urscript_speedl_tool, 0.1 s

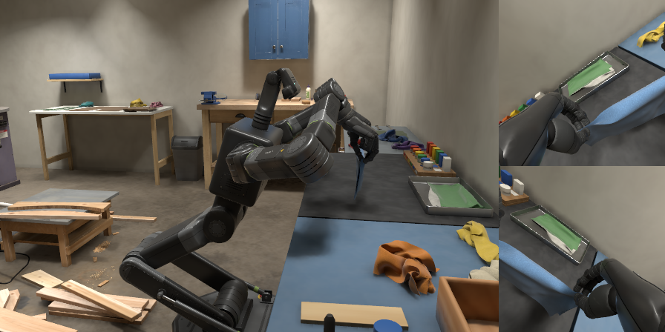R 345 289 1263, 3 100 6, 98 -2 -18, 0, tips 17 44 122, 24 57 125, 5 53 124, -10 43 56, -22 42 51. L 384 290 1468, 0 100 -6, -98 1 19, 0, tips 17 -42 122, 24 -58 125, 6 -57 124, -10 -42 56, -22 -42 51. Base. Camera 459, 0 24 97, 100 2 0

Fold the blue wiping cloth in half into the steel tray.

speedl(in_tool([0.010, 0.058, -0.003, -0.05, -0.03, 0.00]), a=5) # right
rq_move(255) # right
set_thumb([0.000, 0.000, 0.000]) # right
set_index([0.000, 0.000, 0.000]) # right
set_middle([0.000, 0.000, 0.000]) # right
set_ring([0.000, 0.000, 0.000]) # right
set_little([0.000, 0.000, 0.000]) # right
speedl(in_tool([-0.011, -0.058, -0.010, 0.08, -0.02, 0.01]), a=5) # left
rq_move(255) # left
set_thumb([0.000, 0.000, 0.000]) # left
set_index([0.000, 0.000, 0.000]) # left
set_middle([0.000, 0.000, 0.000]) # left
set_ring([0.000, 0.000, 0.000]) # left
set_little([0.000, 0.000, 0.000]) # left
set_base([0.000, 0.000, 0.00])
